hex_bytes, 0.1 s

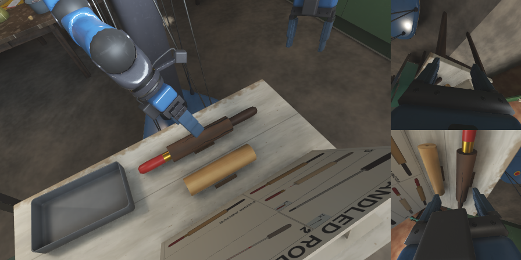R -83 435 308, 44 89 -12, -58 38 72, 78. L 246 440 550, -10 92 -38, 82 -14 -56, 75. Base. Camera 541, -12 83 55, 99 14 0

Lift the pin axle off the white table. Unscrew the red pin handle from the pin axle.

8B882C7E67D174B87C3B06E67CA8978A078288C416800800800
